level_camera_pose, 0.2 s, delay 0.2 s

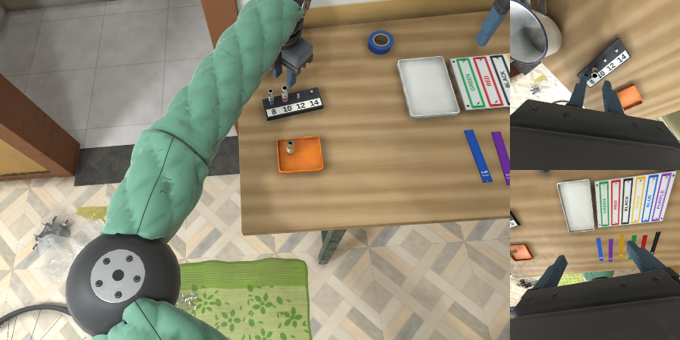R 409 527 472, 0 100 0, 98 0 17, 110. L 8 670 510, 0 100 1, 73 1 -68, 29. Camera 779, -8 92 39, 100 8 0
R602632368500600500598500517110 L502668378500600501573501432029

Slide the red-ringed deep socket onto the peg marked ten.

L502662378500600501573500432029
